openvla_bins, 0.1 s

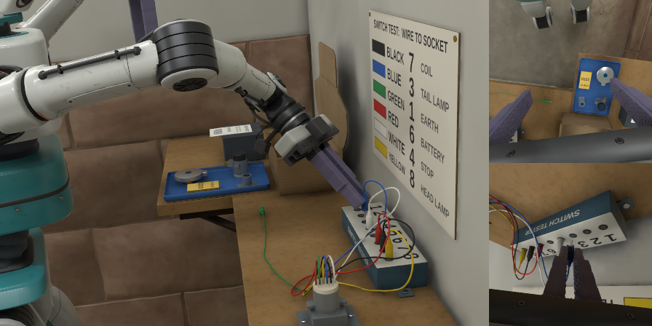R 204 63 1038, 63 75 -19, 60 -31 73, 10. L -198 -228 1199, 10 94 33, -34 -28 90, 128. Camera 507, -10 -94 -33

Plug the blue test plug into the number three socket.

128 129 129 128 128 128 0 128 128 128 128 128 128 255
